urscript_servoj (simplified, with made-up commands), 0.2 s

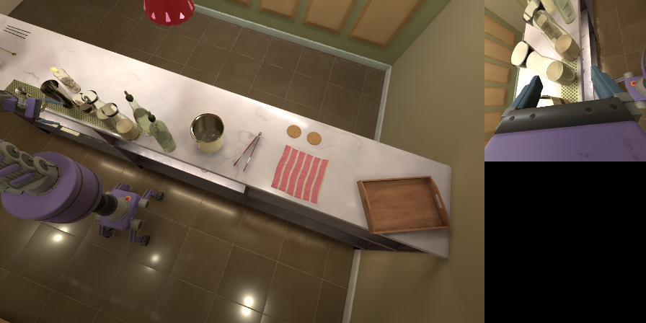R joints -42 7 -16 34 -20 18 -16, 362 35 268, 24 -77 -59, -92 1 -39, 94. Torso joints 328. Base. Camera -87 -975 1339, 34 2 -94, 20 -98 5
servoj([-0.7289, 0.1190, -0.2791, 0.5880, -0.3409, 0.3070, -0.2871])
rq_move(0)
set_torso([0.328])
set_base([0.000, 0.000, 0.0000])

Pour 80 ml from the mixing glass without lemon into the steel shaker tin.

servoj([-0.7848, 0.1672, -0.3085, 0.5739, -0.3481, 0.3018, -0.2844])
set_base([0.000, 0.000, -0.0001])
